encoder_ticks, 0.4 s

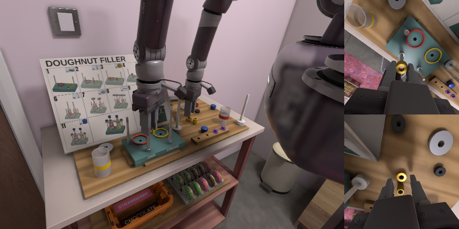R joints 16 57 41 69 2 13 -20, 426 -294 58, 0 1 -100, 4 -100 -1, 40. L joints -26 52 24 86 0 18 31, 423 12 136, 0 0 -100, 8 -100 0, 27. Torso joints 886. Base. Camera 148 371 438, 42 -76 -49, -85 -52 7
2232,2695,2517,2835,2066,2191,1821,40,1752,2645,2326,3022,2045,2249,2402,27,886,0,0,2048

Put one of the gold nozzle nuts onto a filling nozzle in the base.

2232,2695,2517,2835,2066,2191,1821,40,1752,2695,2331,2986,2045,2229,2402,0,886,0,0,2048
